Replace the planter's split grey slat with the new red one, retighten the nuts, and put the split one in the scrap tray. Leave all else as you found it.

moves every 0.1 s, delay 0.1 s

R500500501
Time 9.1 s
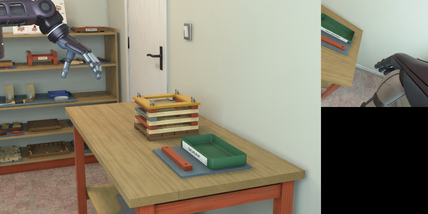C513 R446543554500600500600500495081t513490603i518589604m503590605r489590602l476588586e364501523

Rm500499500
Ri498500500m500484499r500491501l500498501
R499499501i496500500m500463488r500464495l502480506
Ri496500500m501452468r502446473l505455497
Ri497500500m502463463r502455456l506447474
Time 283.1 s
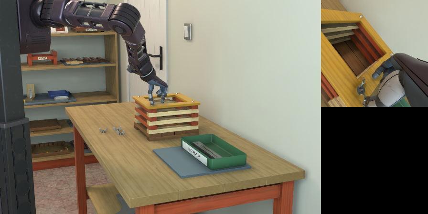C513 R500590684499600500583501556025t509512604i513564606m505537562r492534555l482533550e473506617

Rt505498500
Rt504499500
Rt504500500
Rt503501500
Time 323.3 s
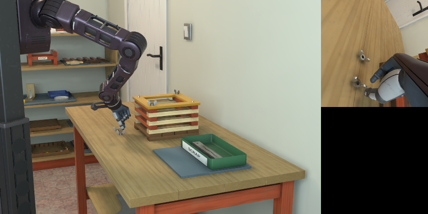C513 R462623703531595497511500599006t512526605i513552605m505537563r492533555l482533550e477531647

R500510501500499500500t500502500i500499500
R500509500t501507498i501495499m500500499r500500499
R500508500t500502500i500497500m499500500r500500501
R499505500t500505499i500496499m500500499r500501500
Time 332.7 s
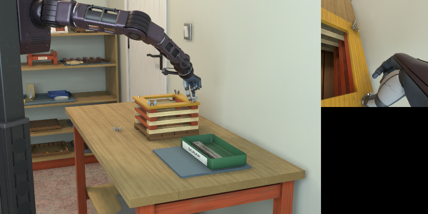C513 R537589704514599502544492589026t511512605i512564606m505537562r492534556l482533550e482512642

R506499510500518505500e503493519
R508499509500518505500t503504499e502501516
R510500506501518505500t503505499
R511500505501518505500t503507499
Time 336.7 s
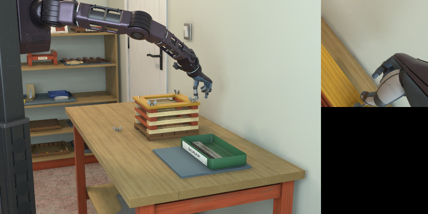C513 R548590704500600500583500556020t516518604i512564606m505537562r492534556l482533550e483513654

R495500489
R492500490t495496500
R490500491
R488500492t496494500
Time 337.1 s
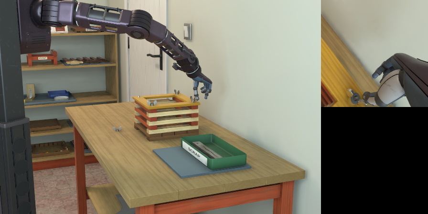C513 R547590700500600500583500556018t512519604i512564606m505537562r492534556l482533550e483512651

R487499495t498493500
R487499498t499492500
R487499502t501493500
R488499505t503494500
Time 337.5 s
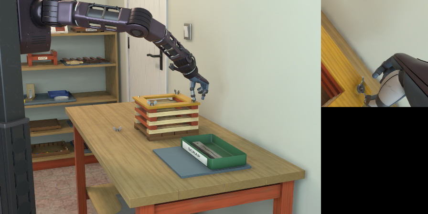C513 R543590698500600500583500556023t508515604i512564606m505537562r492534556l482533550e483510647

R489499507t504496500
R491499509t505497501
R493499510t505499501
R495499511t506500501
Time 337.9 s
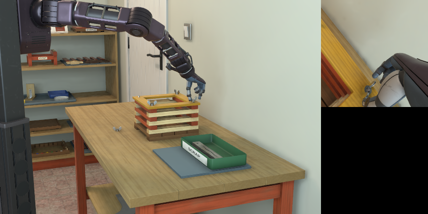C513 R540590701500600500583500556027t509511604i512564606m505537562r492534556l482533550e483509646

R498499511t506501500
R501499511t506502500
R503499510t505503500
R505499509t504505500
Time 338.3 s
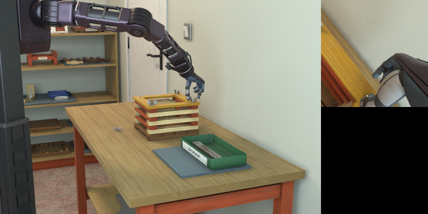C513 R540590705500600500583500556029t513509605i512564606m505537562r492534556l482533550e483510649

R507499507t503506500
R508499505t502507500
R509500502t501507500
R509500499t500507499
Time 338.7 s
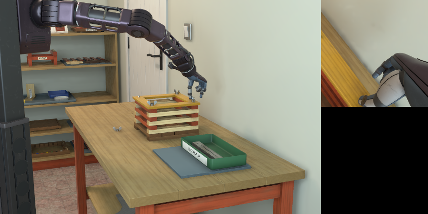C513 R543590707500600500583500556027t516511605i512564606m505537562r492534556l482533550e483511653

R509500497t498507499
R507499495
R505500494t496505500
R502499495t496504500
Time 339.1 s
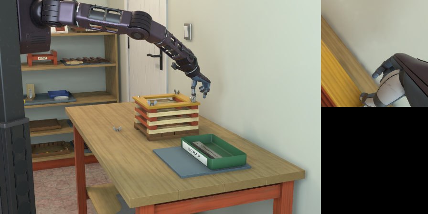C513 R546590706500600500583500556022t516515604i512564606m505537562r492534556l482533550e483513655

R501499496t495503500
Rt495501500
Rt495500500
Rt495499500
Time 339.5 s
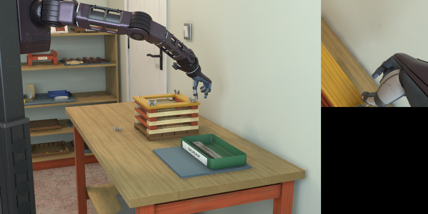C513 R547590705500600500583500556020t514518605i512564606m505537562r492534556l482533550e483513654

Rt495498499
hold
Rt496497499
hold
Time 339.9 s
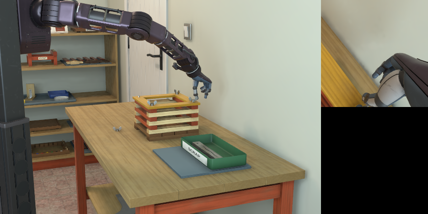C513 R547590705500600500583500556021t512517604i512564606m505537562r492534556l482533550e483513654

Rt497496500
hold
hold
R498499497t497496501
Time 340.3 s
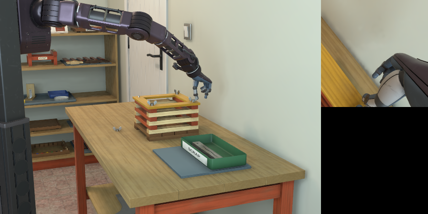C513 R547591705500600500583500556022t512516604i512564606m505537562r492534556l482533550e483513654

R499499495t498495501
R500499492
R499499491t498496500
R498500490
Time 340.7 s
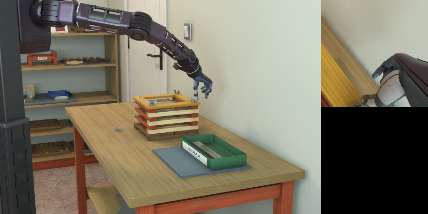C513 R548590704500600500583500556024t513514605i512564606m505537562r492534556l482533550e483513654

R497500489
R494500489
R492500490
R489499492
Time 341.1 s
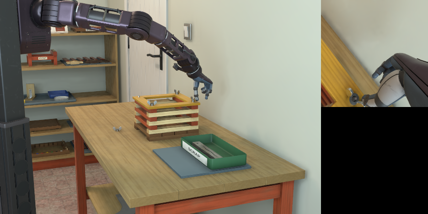C513 R547591700500600500583500556023t511514605i512564606m505537562r492534556l482533550e483513651

R488499494
R487499497t501496500
R487499501t502497500
R488499503t503497500
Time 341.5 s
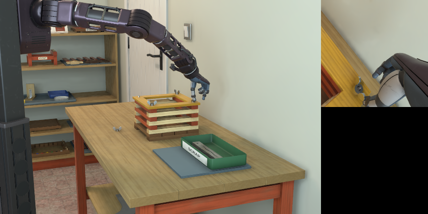C513 R544591698500600500583500556025t509513604i512564606m505537562r492534556l482533550e483511646

R489499505t504498500
R490499506t505499500
R491499508
R494499509t505500500
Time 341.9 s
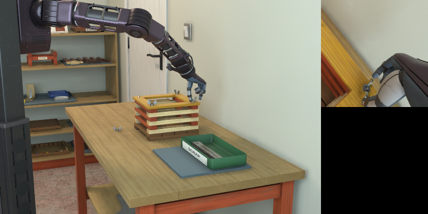C513 R540591700500600500583500556026t510512604i512564606m505537562r492534556l482533550e483510645

R495499511t505500500
R498499511t505501500
R500499512
R503499510t504503501
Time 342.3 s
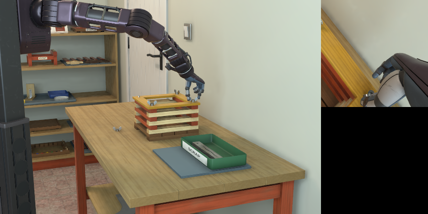C513 R539591703500600500583500556027t512511604i512564606m505537562r492534556l482533550e483510647

R505499509e501500513
R507500507t503505500
R509499505t502506500
R509500503t501507500
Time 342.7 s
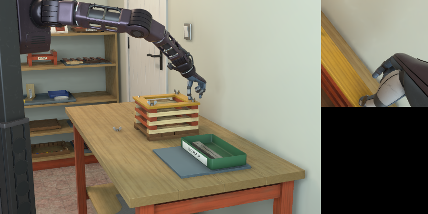C513 R542591706500600500583500556028t515510605i512564606m505537562r492534556l482533550e483511651

R509499500t500507500
R509499497t499507499
R508500494t498507499
R507500492t497506499
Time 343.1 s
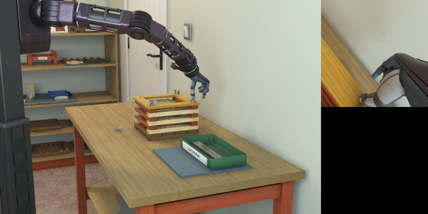C513 R545591706500600500583500556024t517514605i512564606m505537562r492534556l482533550e483512654

R505499491t496504499
R502499489t495502499
R500500489t494501500
R498500488t493499500
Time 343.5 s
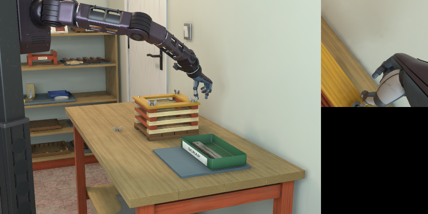C513 R548591703500600500583500556019t516519604i512564606m505537562r492534556l482533550e483514654

R495500489t494497500
R492500490t494495500
R490500491t496494500
R488500494t498493501
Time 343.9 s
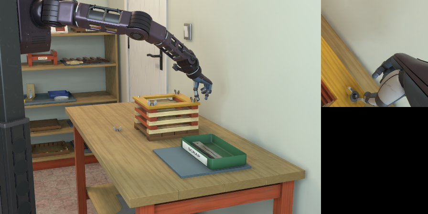C513 R547591700500600500583500556018t510520604i512564606m505537562r492534556l482533550e483513650

R487499496500499500500t500492501
R486499501500494500500t502493501
R486499504500488500500t503496501i500498500
R487499506500485500500t504498500
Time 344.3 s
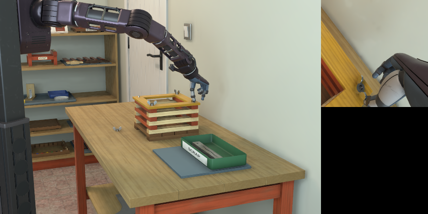C513 R543591698500600500580500560024t508514604i512564606m505537562r492534556l482533550e483511646

R488499506500484500500t505500500
R489499505500484500500t505507499i501495499r500500499l500500499
R491499504500485500500i501494499m500500498r500500497l500500498
R494498501501490499500t503507500m500500497
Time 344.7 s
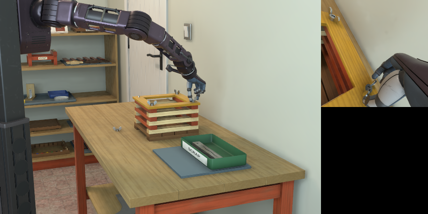C513 R539591700500600500566500575020t510516604i513561605m505536562r492534555l482533550e482512644

R496498498500495500500l500500498
R498497496t503506500i500497500m500500497r500500498l500500498
R498497496500501500500t502505499i500497499m500500497r500500498
R499498497500507500500t502505499i500496499r500500498l500500498e501491500
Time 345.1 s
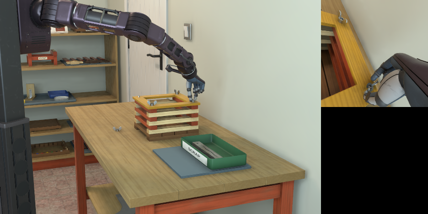C513 R538591700500600500560500580013t512521604i513556605m506537558r492534552l482533547e482513643

R498499498500514500500t501504499r500501498l500501498
R498499499499520500500t501502500i500499500e502489503
R498499500500523500500l500501500
R499499500500526500500e499504498
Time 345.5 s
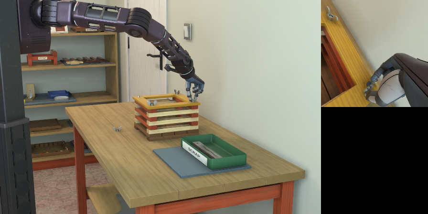C513 R538591699499600499574501567009t512524603i514555604m506537556r492535550l482534545e482510643

R499499500500530500500
R499499500500534499500i500498500m500500501r500500501
R499498500500537499500t501501500
R499499500500537499500
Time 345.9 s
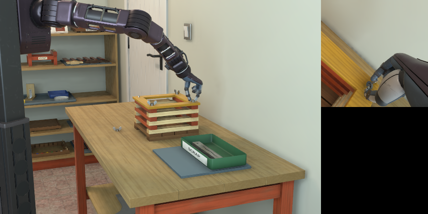C513 R538591699499600500594501533009t512524604i514555604m506536557r492535551l482534546e482511643

R499499500500537500500t501502500
R499499500500536500500i500498500
R499499500500533500500
R499499500500526499500i499497500e501501522
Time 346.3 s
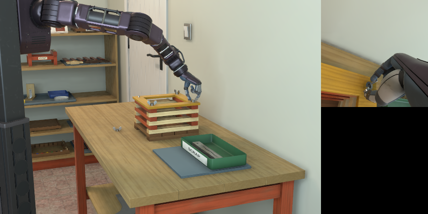C513 R538590699500600500599501486009t512524604i514554605m506537557r492535551l482534546e483514650

R499499499500516499500t501503499
R499499499500506500500
R498499499499497500500t502501500i500500499m500500501r500499501l500500501
R498497499500491500500t502497501i500504500m500501503r500500502
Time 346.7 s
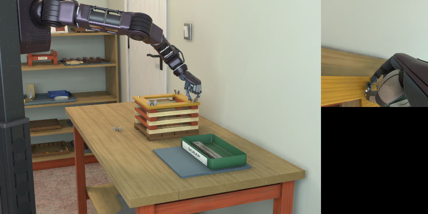C513 R538590699500600500595500468008t511524604i513553605m506536557r492535551l482534546e483514655

R498492499500485500500t501495501i499506500r499500503l501498503
R499487500500483500500i499506501m500501503
R499485500500484500500t500497500
R499486500500488500500r500500501l500500501
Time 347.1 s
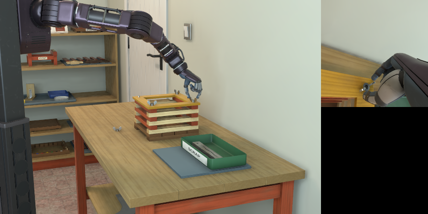C513 R538587699500600500599500486016t512520605i512559605m506537561r491535554l483532549e483512651

R498491500500493500500m500499501
R498496501i500499500l500500501
Rr500499501l500500501
hold
Rt500501500i500498500
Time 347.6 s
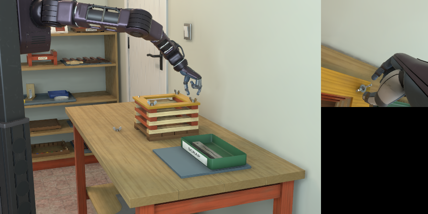C513 R538585699500600500600500494016t512519604i512559606m506537562r491534555l482532550e483510647

R496495501500498500500t500505500i500494500
R491488502500496500500i500494500
R476486505500488500500t500505500i500495500
R457491509500478500500t500501500i500496499
R443497512500470500500t500505499i501493498m500500499r500500498l500501498
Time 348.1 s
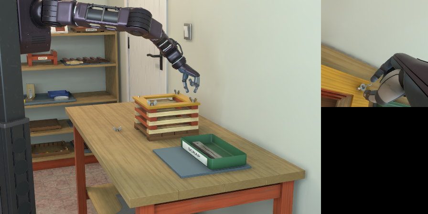C513 R535582700500600500600500501009t512524604i513554606m506537562r491534556l482532550e483509644

R438499513500467500500t501500500i500499500m500500501r500501500l500501500
R437500514500466500500t501504499i501496499m499500500r500500499l500500499
R437500514500467501500t500504499i500497499m500500498r500501498l501500498
R437501514500467501500t499500500i500502500m500500501r500500501l500500501
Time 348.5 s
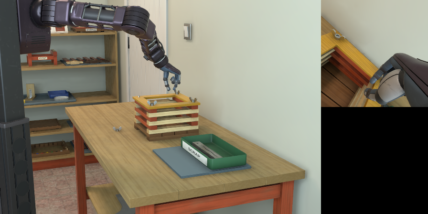C513 R513581705501600500591499541005t513526604i513550605m506536562r491534555l482533550e481508635

R437500514500466501500m500500501
R436501514500466501500r500500502l500500502e500498499
R438500514500467501500t500499501
R438500515500467500500
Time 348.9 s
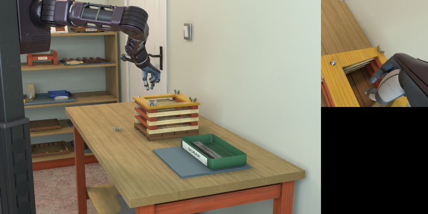C513 R489581710500600500565500576005t512526604i513551605m505537562r492534556l482533550e480508632

R437500514500467500500
R442507513500470501500
R450518511500473501500
R466529508500481501500
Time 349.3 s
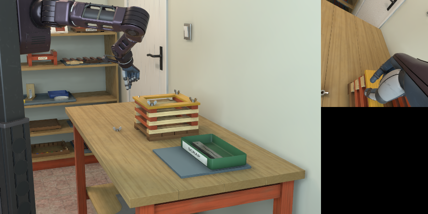C513 R466581716501600500528500596005t512526605i513552605m505537562r492534556l482533550e481509636

R483536504
R495540501
R499541500e498520513
R500540500
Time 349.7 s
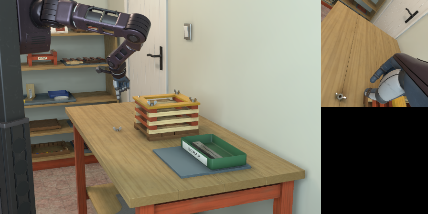C513 R457594718500600500512500599005t512526605i513552605m505537562r492534556l482533550e481516643

R499540501
R499540500
R499540500
R499536500
